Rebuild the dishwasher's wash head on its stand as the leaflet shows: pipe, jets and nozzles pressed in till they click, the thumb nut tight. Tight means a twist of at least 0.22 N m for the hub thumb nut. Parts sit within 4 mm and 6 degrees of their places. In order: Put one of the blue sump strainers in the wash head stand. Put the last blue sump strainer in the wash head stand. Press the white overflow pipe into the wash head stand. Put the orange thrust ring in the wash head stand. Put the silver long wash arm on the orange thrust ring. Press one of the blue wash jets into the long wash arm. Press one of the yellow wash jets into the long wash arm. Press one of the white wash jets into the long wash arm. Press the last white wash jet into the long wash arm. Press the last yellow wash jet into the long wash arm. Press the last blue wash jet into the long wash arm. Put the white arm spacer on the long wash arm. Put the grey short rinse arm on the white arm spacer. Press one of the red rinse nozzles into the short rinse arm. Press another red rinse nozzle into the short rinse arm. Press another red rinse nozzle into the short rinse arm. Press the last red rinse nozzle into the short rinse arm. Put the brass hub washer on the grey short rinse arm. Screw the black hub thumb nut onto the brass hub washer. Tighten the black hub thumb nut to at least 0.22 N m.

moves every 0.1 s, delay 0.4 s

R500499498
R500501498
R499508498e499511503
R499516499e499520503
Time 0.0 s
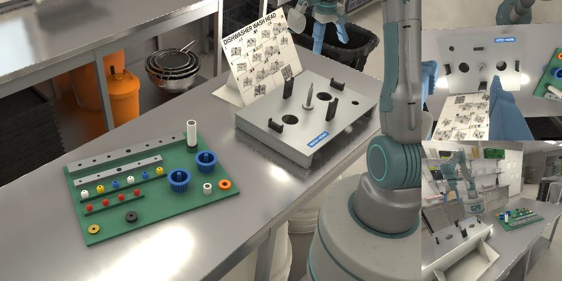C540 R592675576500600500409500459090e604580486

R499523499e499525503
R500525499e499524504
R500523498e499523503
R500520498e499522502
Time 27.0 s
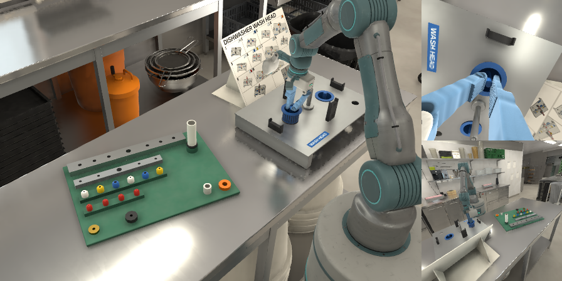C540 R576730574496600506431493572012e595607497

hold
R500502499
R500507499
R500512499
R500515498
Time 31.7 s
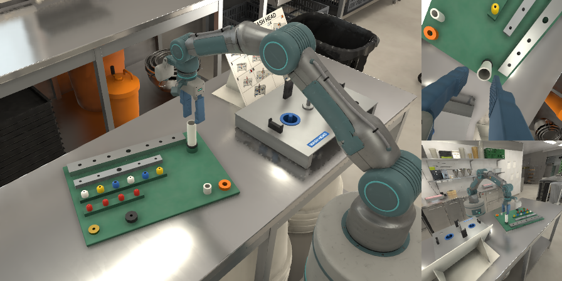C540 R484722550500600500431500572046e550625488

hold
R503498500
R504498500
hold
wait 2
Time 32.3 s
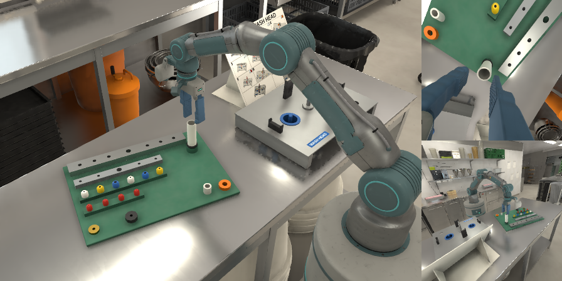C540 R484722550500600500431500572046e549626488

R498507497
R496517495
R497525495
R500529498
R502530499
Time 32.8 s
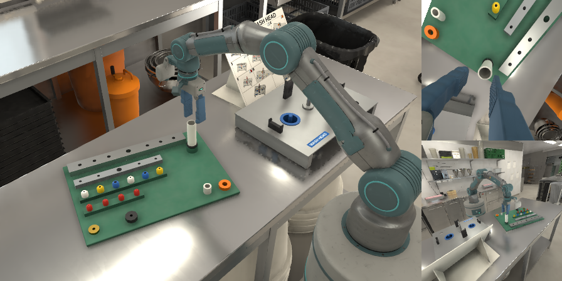C540 R485722550500600500431500572046e550625488

R502527499
R503520498
R503512497
hold
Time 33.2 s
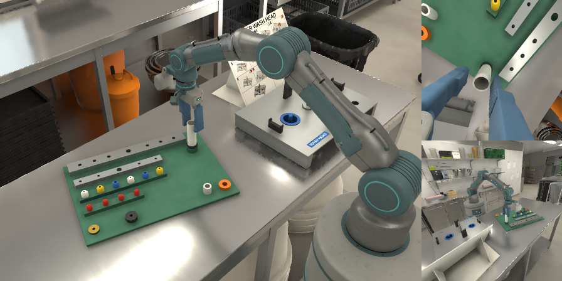C540 R483732549500600500431500572046e547630490

R502500499
hold
R502499499500500500460
R501499499500500500460
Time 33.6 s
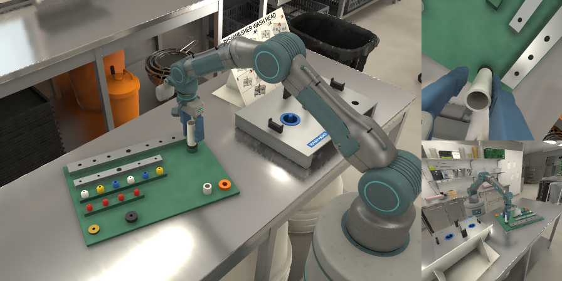C540 R483742549500600500431500572046e546633491

R501498499500500500460
hold
R502498500500500500470
hold
R501494499
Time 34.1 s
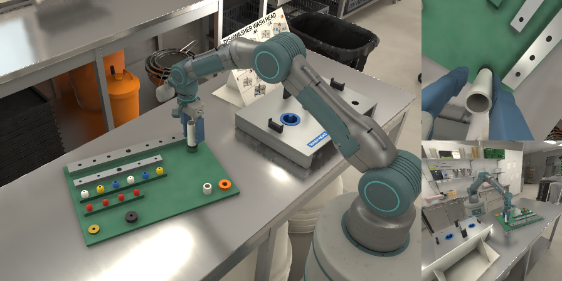C540 R484742549500600500431500572045e546633491

R501487499
R501482499
R502481499
R501484500
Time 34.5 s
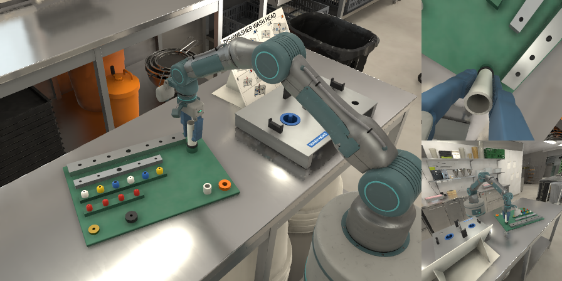C540 R484742549501600500431500572030e546633491

hold
hold
R502499499
R502498499
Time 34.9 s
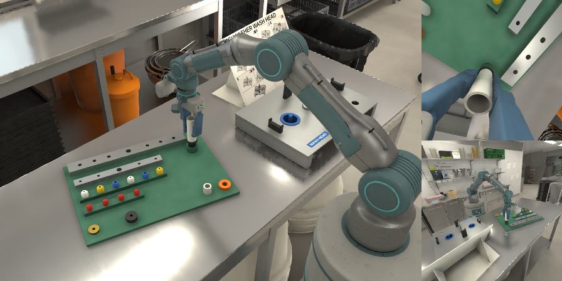C540 R484736549500600500431500572030e547631490

R506496501
R515493504
R526488508
R536482512
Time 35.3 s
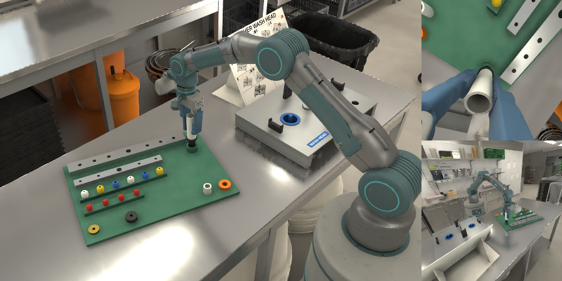C540 R483735549501600500431501572030e547630490

R543479514
R547477516
R547476516
R547475516
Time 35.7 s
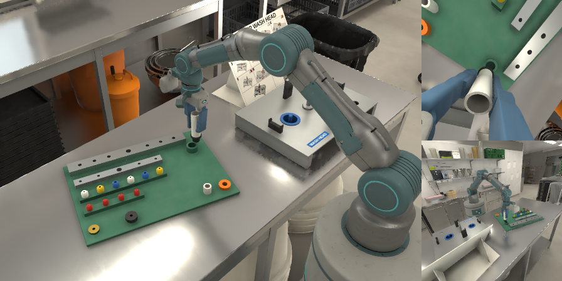C540 R489732551500600500431500572030e550626490

R547475516
R548475516
R548476516500500500500
R548476516
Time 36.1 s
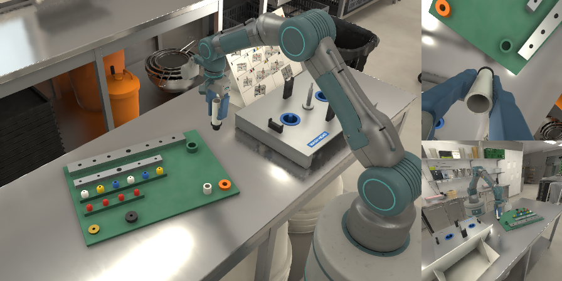C540 R508723557500600500431500572030e562617491

R548476516
R547477516
R548478516
R548479517
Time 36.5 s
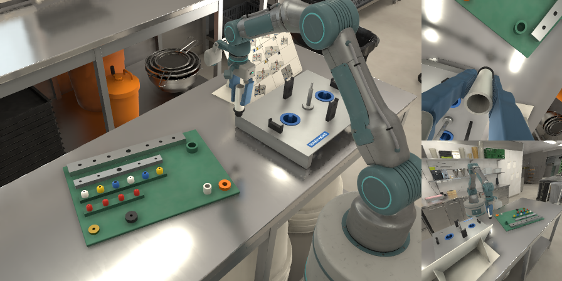C540 R528714564500600500431500572030e574609490

R549480517
R549482517
R549484517
R550486517
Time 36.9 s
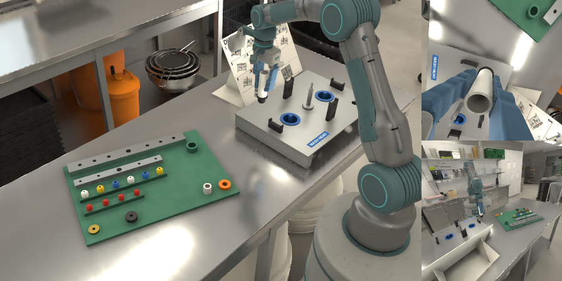C540 R548704571499600500431500572030e584605490

R550489516
R550491517
R551494517
R551498517
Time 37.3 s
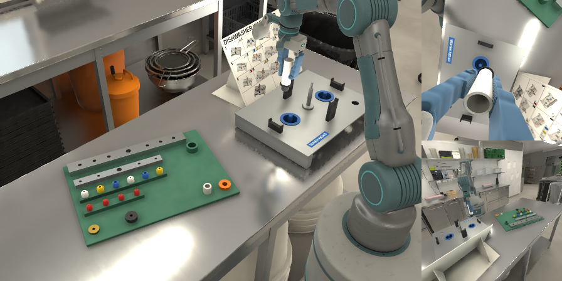C540 R569697579499600500431500572030e594603492

R551503517
R550506517
R549511516
R547515516
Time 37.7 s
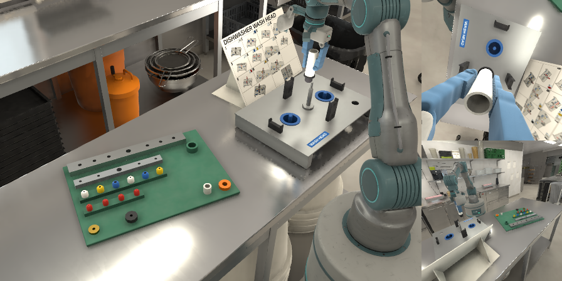C540 R591693587500600500431500572030e603604495

R546520515
R544524515
R542527514
R540530513
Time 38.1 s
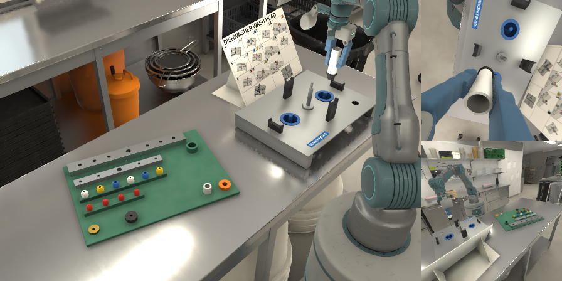C540 R610696593500600500431500572030e612610502

R535531511
R529529509
R520522506
R512513503
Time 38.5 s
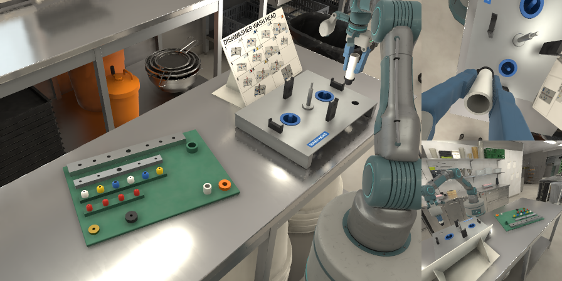C540 R632707601500600500431500572030e621619510

R506506500
R503503499
R502501499
R501500499
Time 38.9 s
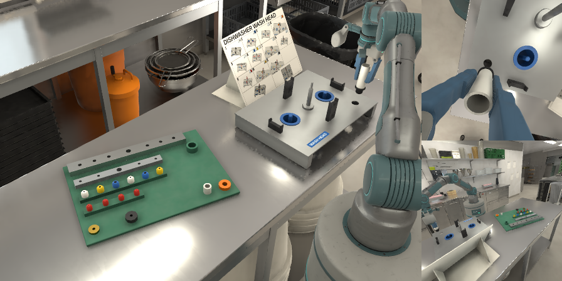C540 R645720606500600500431500572030e627629516

hold
hold
hold
hold
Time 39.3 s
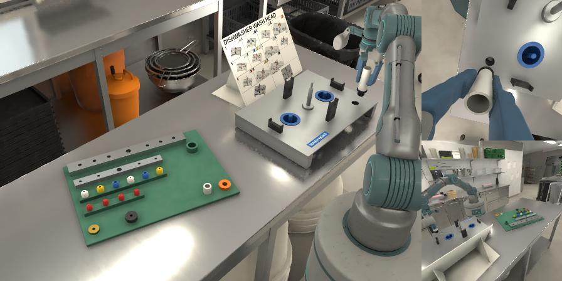C540 R647722607500600500431500572030e628630517

hold
R497498498
hold
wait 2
R493501491
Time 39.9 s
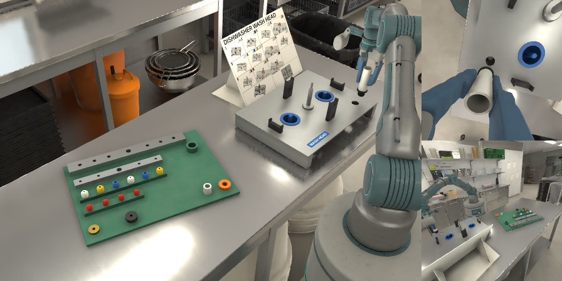C540 R647722607500600500431500572030e628631517

R486505485
R487508486500500500500
R492509492
R497508497
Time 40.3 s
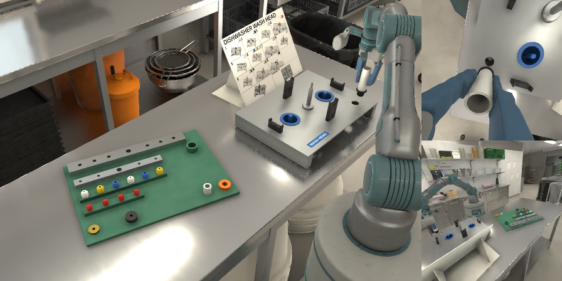C540 R646722606500600500431500572030e628630517

R499506498
R499504498
R499503498
R499505498
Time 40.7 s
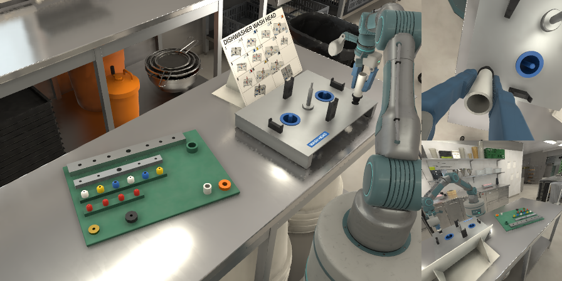C540 R642727602500600500431500572030e626627515

R500507498
R500508498
R499507498
R499505499
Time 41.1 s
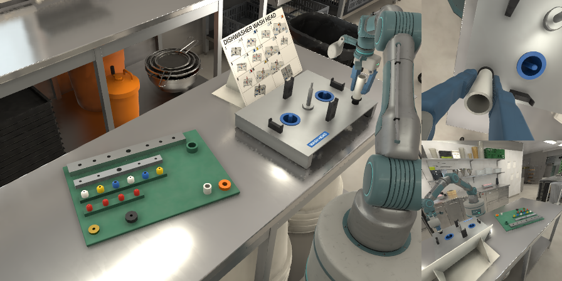C540 R642729602500600500431500572030e626628515

R499504499
R500503498
R500505498
hold
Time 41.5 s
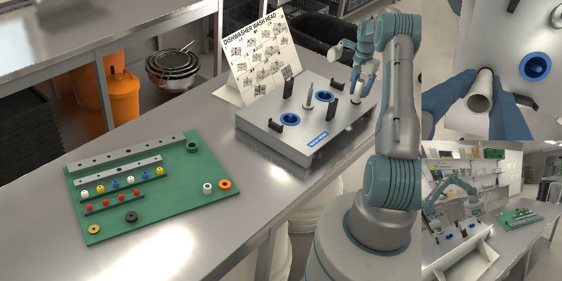C540 R642733602500600500431500572030e626629516

hold
R499501498
R499497498
R499496497
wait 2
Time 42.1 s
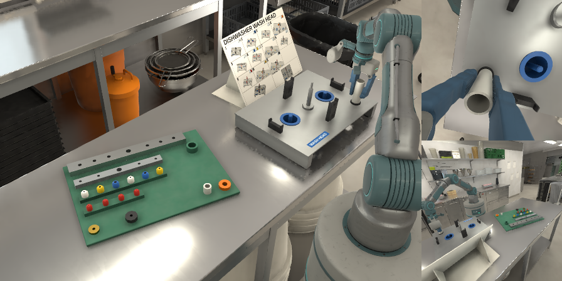C540 R642734602500600500431500572030e626630517

R499497498
R499498498500500500516
hold
hold
R500499498
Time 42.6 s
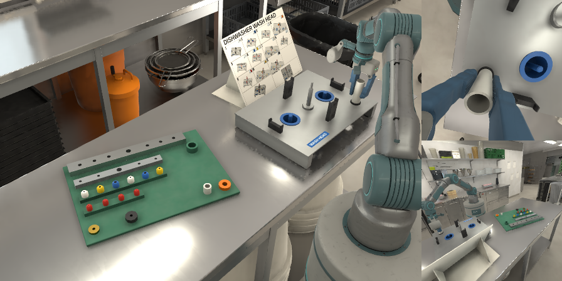C540 R642734602500600500431500572030e626629516

R500497498
R499489499
R499479500
R499467500
